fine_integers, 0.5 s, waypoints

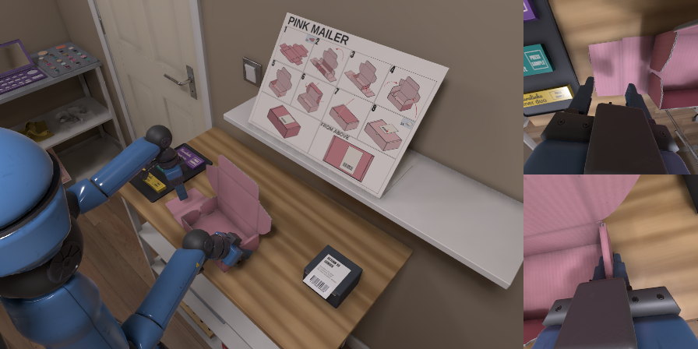R 504 -112 874, 64 -7 -77, -9 -100 1, 13. L 506 198 919, 9 -7 -99, -34 -94 4, 60. Base. Camera 86 -591 1808, 52 50 -70, 69 -72 0
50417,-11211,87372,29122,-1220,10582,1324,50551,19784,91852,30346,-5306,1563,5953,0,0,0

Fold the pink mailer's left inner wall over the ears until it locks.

50730,-11420,86528,28870,-1346,10949,0,51653,20945,87512,30535,-1618,488,5953,-20,7,6
